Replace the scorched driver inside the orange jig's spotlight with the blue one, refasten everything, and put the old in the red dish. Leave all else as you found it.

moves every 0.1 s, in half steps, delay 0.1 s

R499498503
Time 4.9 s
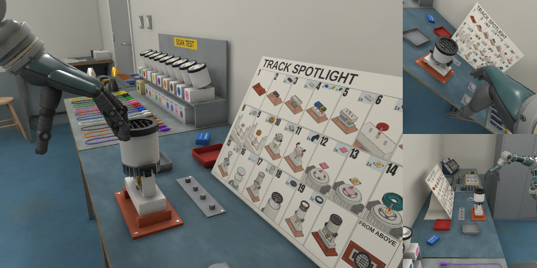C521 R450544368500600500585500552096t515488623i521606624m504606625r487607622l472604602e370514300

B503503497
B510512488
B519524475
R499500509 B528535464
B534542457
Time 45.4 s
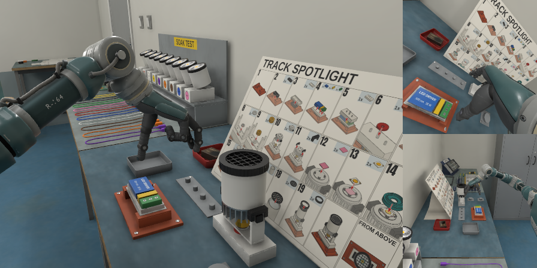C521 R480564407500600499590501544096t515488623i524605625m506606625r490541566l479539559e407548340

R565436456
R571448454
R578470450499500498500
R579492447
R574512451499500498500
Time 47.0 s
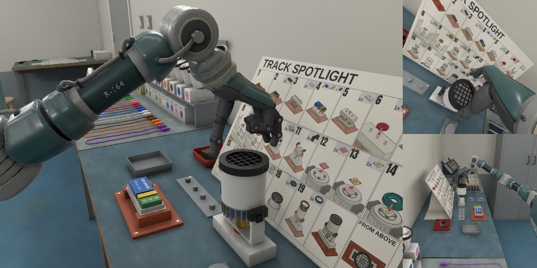C521 R515554385500600500590500544096t515488623i524605625m506606625r490540566l479539559e423543354

Ri498501500m498500500r497538553l497520545
Ri498500500r498564543l493557541
Rl491564518
Rr500530502l496540499
Rr500514498l500517493
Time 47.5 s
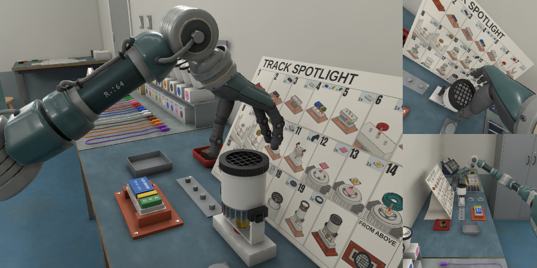C521 R515554385500600500590500544096t515488623i521606624m504606625r488597623l472594607e423543354

R496500501l501507497
R497512503
R497526503r500501500
R497532503
R497530503
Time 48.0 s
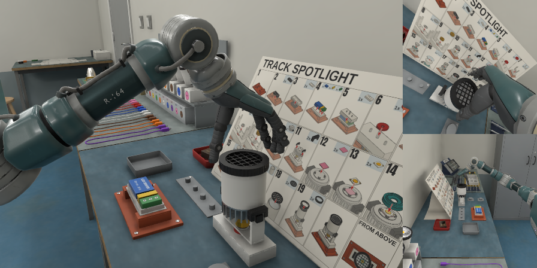C521 R515558385500600500590500544096t515488623i521606624m504606625r488607622l472604602e422545353

R496520501
R496506501
hold
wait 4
R499496503
hold
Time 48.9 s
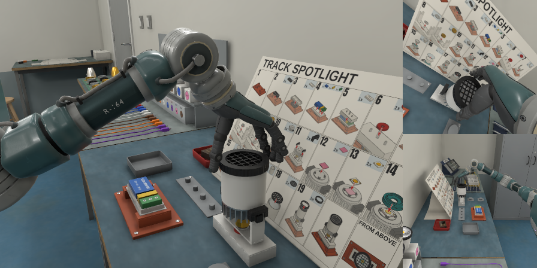C521 R515562385500600500590500544096t515488623i521606624m504606625r488607622l472604602e421547352

hold
hold
Rt500510502i500495501m500495500r500495500l500497502
Rt500516502i500490501m500490500r500489500l500492504
Rt500515501i500488501m500488500r500489500l500492504
Rt500499500i500489500m500488500r500489500l500493503
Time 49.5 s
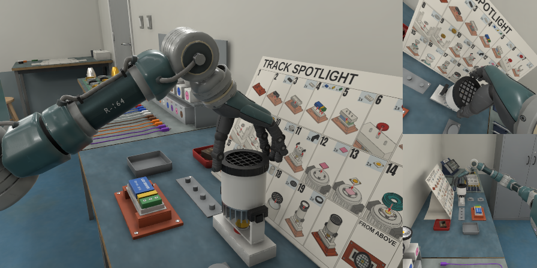C521 R515561385500600500590500544090t515496624i521600625m504601625r488601622l472601604e421547352

Rt500508501i500497501m500499500r500497500l500497501
R496498501t501535499i500487502m500496500
Rt503560491i499477501m500491500
Rt504562486i499467500m500484500
R499492503t504560485i499464499m500480499r500491500l500500501
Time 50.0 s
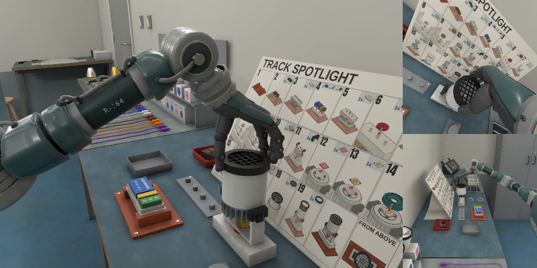C521 R514561385500600500590500544081t515501625i521597626m504598625r488594622l472594607e421547352

R499478503i499464498l500499501
R497456503i499463498
R493432504r501491500e509470514
R479420512
R457420523499500496500
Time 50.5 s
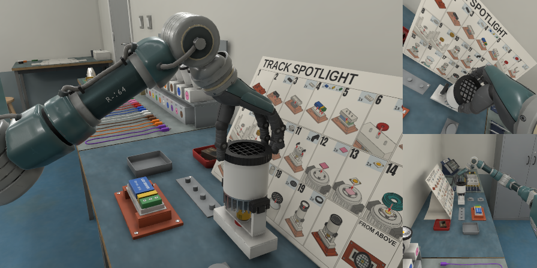C521 R515555385499600500590501544080t516503625i521597625m504599625r487593622l472594608e423543354

R440440534498500494500
R425466541498500494500
R416488544498500494500
R414494546500500494500
R415494548501500496500t502559484r501491500
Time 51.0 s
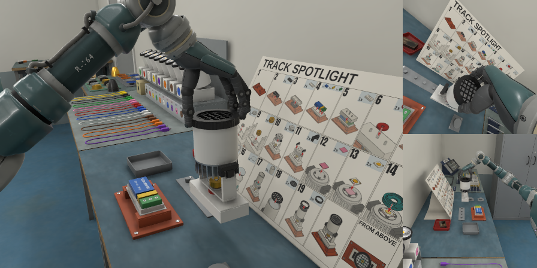C521 R499543394504600498590497544080t516502625i521597625m504598625r487593622l472594608e417542348

R415494548499500496500
R415496548498500494500
R416496546498500494500
R416496546498502494500
R414494546
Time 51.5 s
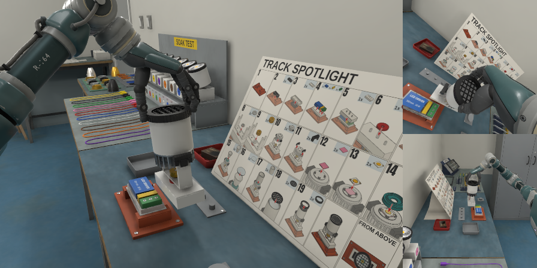C521 R477543406510599497590493544080t516502625i521597625m504598626r487593622l472593608e409544342

R418494545499500496500e487490492
R425494541498500494500
R440498534
R461504522499500498500t501559484m501480498r502491500
R481506513
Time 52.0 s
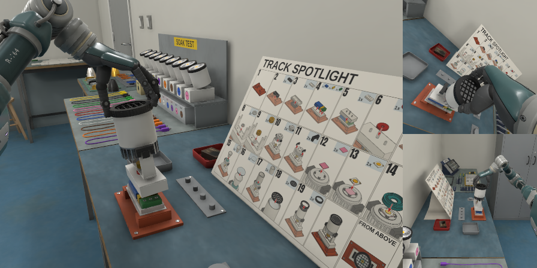C521 R457543417514599496590489543080t516502625i521597625m504598626r487593622l472593608e407542341

R491502505
hold
hold
hold
hold
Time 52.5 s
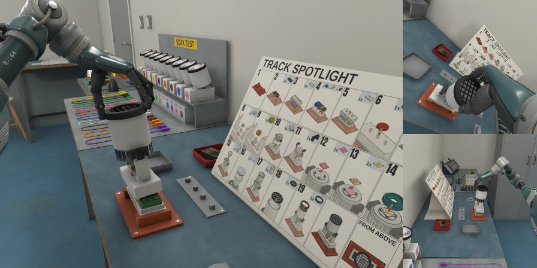C521 R455545418514599496590489543080t514502625i522596626m504598625r488593621l472593608e406542340

hold
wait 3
R496494501499500498500
hold
Rt504559485i497465499m501481499
hold
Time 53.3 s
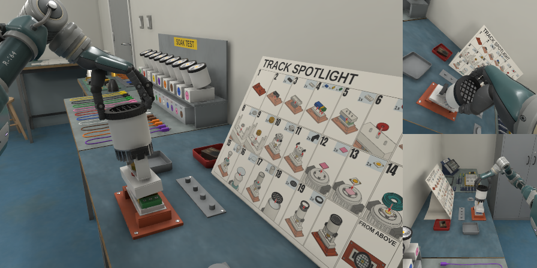C521 R455545418515599496590489543080t514502625i522596626m504598625r488593621l472593608e406542340

hold
hold
hold
R501502496501502497500
R501508491501504497500
R499514492501504497500
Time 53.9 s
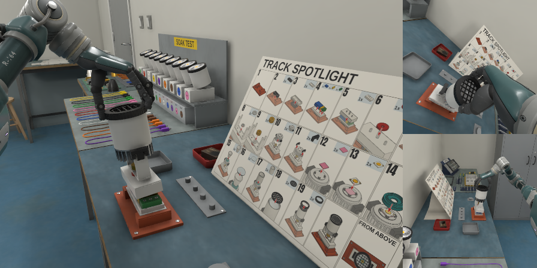C521 R455545418515599496590488543080t515502625i521597626m505598625r488593622l472593608e406542340

R497516499
R497512503
R499504503
R504498499
R508496497498500501500
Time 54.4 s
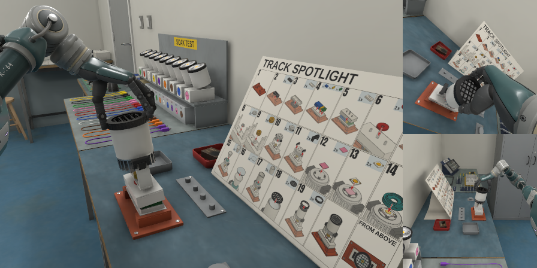C521 R455550416516599496590487541080t515502625i521597626m505598625r488593622l472593608e403544338

R513496502498502505500
R516496509494502508500
R519496512493500511500
R517496511495500510500
R509500501500502506500
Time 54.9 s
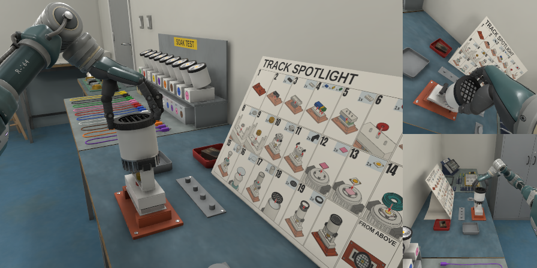C521 R460550417509599493591495541080t515502625i521597626m505598625r488593622l472593608e408543341

R502504493503500503500
R500504487507500502500
R502502489510500503500
R499502496
R496502506
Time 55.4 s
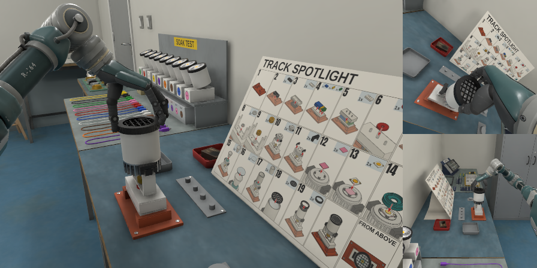C521 R461552415504600497591498540080t515502625i521597626m505598625r488593622l472593608e407544340

R495504510
R496504506
hold
hold
hold
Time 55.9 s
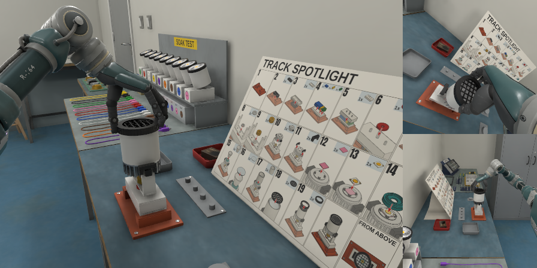C521 R461553416504600498591498540080t514502625i521596626m504598625r488593621l472593608e407544340

hold
Rt505559485m500481499
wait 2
R499504503
R499508503
R499514503
R499518503
R499524503
R499528504
Rt506561484i500466499r500491500
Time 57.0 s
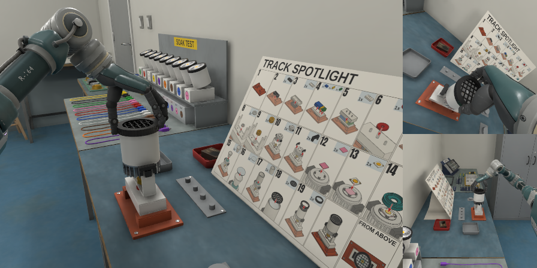C521 R461554416504600498591497540080t514501625i520596626m504598625r487593621l472593608e406545340

hold
hold
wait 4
R499516503t502533498i500483501m500491500r501496500
R499504503t499500500i500499500m500499500r500500501
R499502504t500499500i500501500m500501500r500501500l500501500
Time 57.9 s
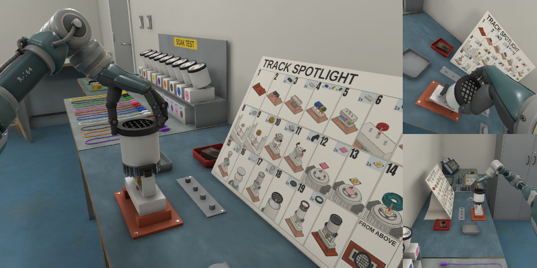C521 R461554416505600498592497540081t514501625i521597625m503598625r487593621l472593608e406545340

Rt500499500i500501500m500501500r500501500l500502499
Rt500500501i500502500m500502500r500502500l500503499
R496500501t500500501i500503500m500503500r500503500l500504498
Rt501491498i500507499m500507500r500509500l500508496
R498496501t501489497r501509500l500509495
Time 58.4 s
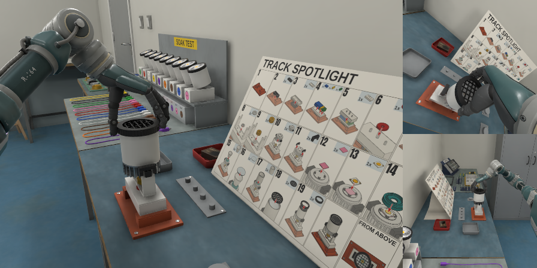C521 R461554416504600498591498540089t514497625i521601625m503601625r486596622l472596606e407545340

R498480501t501491498r501508500
R497462499t501497500r501505500
R499448485m501500500r500502500l500501500
R503442465l500499501
R509448435l499500500
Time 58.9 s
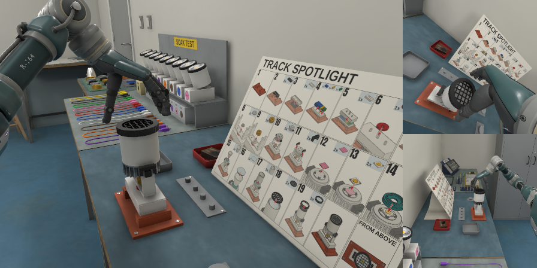C521 R462545414504600498591498540096t515487623i521605624m504606625r487607622l472605602e408543341

R514456413
R515460404l500501500
R515460404500500500500
R516462410
R516464416
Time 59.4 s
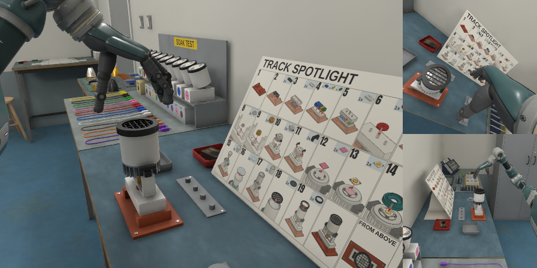C521 R466534390503600498592498540096t515488623i521605624m504606625r487607622l472604602e402543338

R511472435
R505480458e492496496
R500490481e492494496
R499496496500500500500
hold
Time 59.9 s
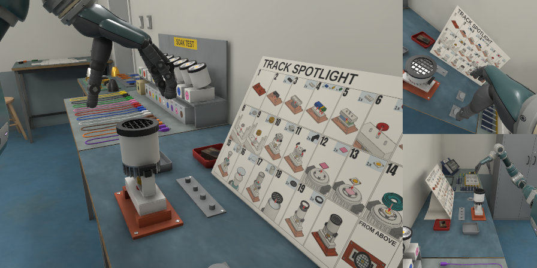C521 R469528377503600498592498540096t515488623i521605624m504606625r487607622l472604602e401542337

hold
hold
hold
hold
hold
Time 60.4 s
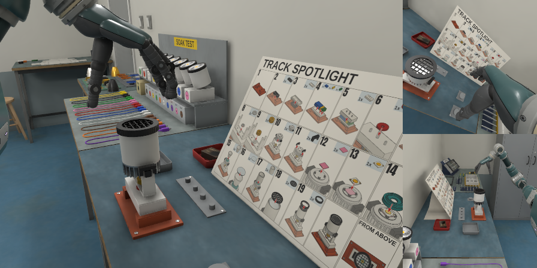C521 R469529377503600498592498540096t515488623i521605624m504606625r487607622l472604602e401542337

hold
hold
hold
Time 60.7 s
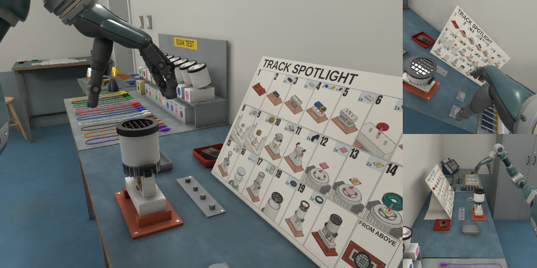C521 R469529377503600498592498540096t515488623i521605624m504606625r487607622l472604602e401542337

hold
hold
hold
hold
hold
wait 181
done
